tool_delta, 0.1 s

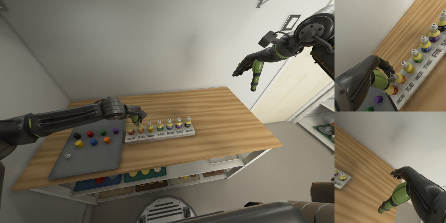R 319 240 419, 0 100 0, -15 0 99, 96, tips 15 -12 123, 21 106 124, 4 106 125, -13 107 122, -28 104 102. L -156 464 377, 0 100 0, -20 0 -98, 6, tips 15 -35 125, 24 -58 125, 6 -55 125, -9 -41 63, -21 -40 57. Base. Camera 1360, 0 71 70, 100 0 0

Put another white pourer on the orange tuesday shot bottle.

R500500500t500500500 L500500501500500500496t500497499i500502499m500500500r500500501l500500501 B500500500
